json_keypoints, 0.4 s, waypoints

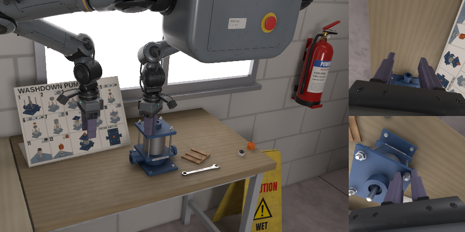R 306 44 953, 0 0 -100, -62 79 0, 20. L 312 269 987, 0 0 -100, 100 0 0, 50. Base. Camera -747 577 1570, 78 -47 -42, -48 -87 9
{"right": {"points": [305.4, 44.4, 1073.0, 318.2, 28.2, 953.1, 293.4, 59.9, 952.9]}, "left": {"points": [312.4, 269.2, 1107.3, 347.4, 269.2, 987.3, 277.5, 269.3, 987.3]}, "base": [0.0, 0.0, 0.000]}

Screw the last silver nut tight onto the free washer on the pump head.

{"right": {"points": [305.4, 44.3, 1072.9, 321.2, 31.0, 953.0, 290.5, 57.1, 952.8]}, "left": {"points": [312.5, 269.2, 1107.7, 347.5, 269.2, 987.7, 277.6, 269.3, 987.7]}}
